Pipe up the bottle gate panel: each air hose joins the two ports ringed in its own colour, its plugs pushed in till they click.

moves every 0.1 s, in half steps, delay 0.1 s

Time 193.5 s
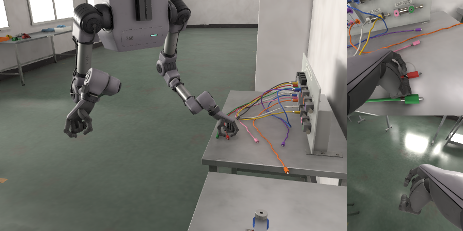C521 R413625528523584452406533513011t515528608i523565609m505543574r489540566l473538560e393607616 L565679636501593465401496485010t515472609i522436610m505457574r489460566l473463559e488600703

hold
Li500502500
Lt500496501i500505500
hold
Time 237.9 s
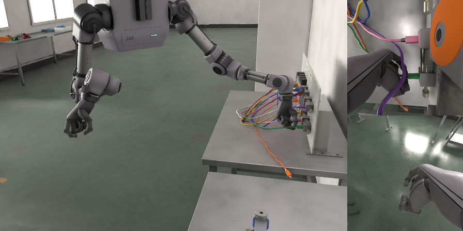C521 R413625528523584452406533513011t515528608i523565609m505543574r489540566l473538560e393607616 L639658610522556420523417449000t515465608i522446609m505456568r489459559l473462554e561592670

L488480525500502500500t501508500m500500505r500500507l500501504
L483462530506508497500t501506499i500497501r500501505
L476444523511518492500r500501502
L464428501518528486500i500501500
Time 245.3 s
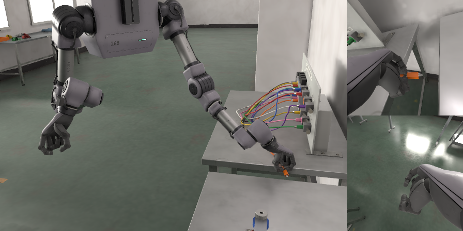C521 R403625494523584452406533513011t515528608i523565609m505543574r489540566l473538560e384607581 L612682552507598482408499460000t515464607i521447609m505456571r489460563l473463557e529600598

L498476502500498500500t502489496i499510494m500500497r500500497l500500498
L495464505500494500500m500500497l500500498
L490456510500488500500t502489495i499511493m500500497r500499497l500499498
L483450516500482500500t503489495m500500497r500499497l500499498
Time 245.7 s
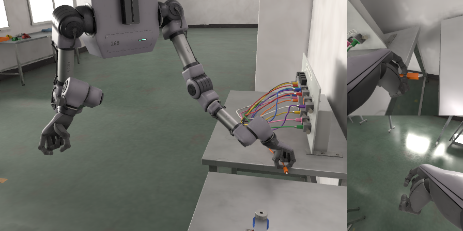C521 R403625494523585452406533513011t515528608i523565609m505543574r489540566l473538560e384607581 L611677553507598482409499458000t514464607i521447610m505456567r489460560l473463554e527601601

L478454521500480500500
L481468518500486500500m500499498r500499498l500499498
L488480512500492500500
L495490505
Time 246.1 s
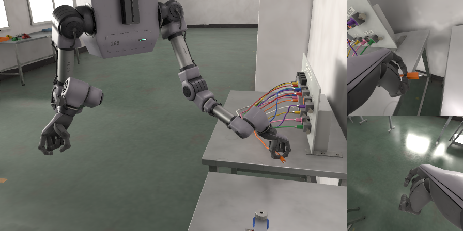C521 R403625494523585452406533513011t515528608i523565609m505543574r489540566l473538560e384607581 L607668556510598482415499447000t515464607i521447609m505456564r488459557l473462552e522605606

hold
Lm500500499r500499500l500499499
hold
L500498502
L498488509500496500500
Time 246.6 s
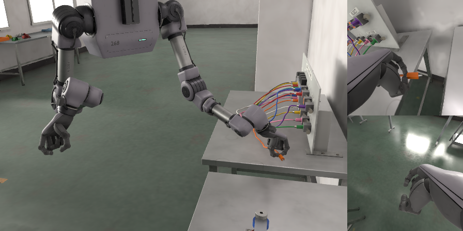C521 R403625494523584452406533513011t515528608i523565609m505543574r489540566l473538560e384607581 L607666557510598482416499446000t515464607i521447609m505455563r488457556l472460550e521605607

L494474522500492500500
L490450541498482498500
L487432562497474494500
L493424579495468493500
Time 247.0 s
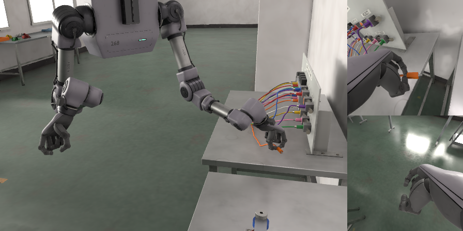C521 R403625494523584452406533513011t515528608i523565609m505543574r489540566l473538560e384607581 L605658563513598482421499438000t515464607i521447609m505455562r488457556l472460550e520607611

L499428588495464493500
L506432595495460495500
L513440597495458495500
L522448602495456493500
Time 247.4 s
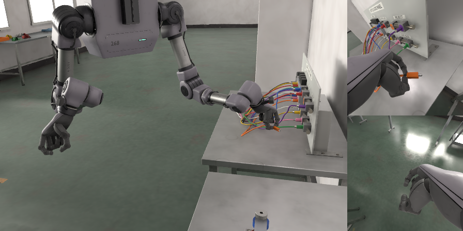C521 R403625494523585452406533513011t515528608i523565609m505543574r489540566l473538560e383607581 L605643582523596482441499419000t515464607i521447609m505455562r488457556l472460550e520608625

L528458603497456493500
L535466605495454493500
L541472604495456493500
L547480605495458493500
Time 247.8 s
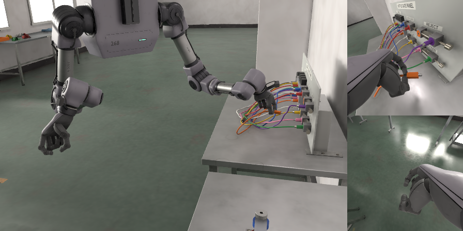C521 R403625494523584452407533513011t515528608i523565609m505543574r489540566l473538560e383607581 L612635605533593487470497405000t515464607i521447609m505455562r488457556l472460550e530604642

L552488600495460493500
L560496598497460493500
L567502591497466494500
L566510577497474496500
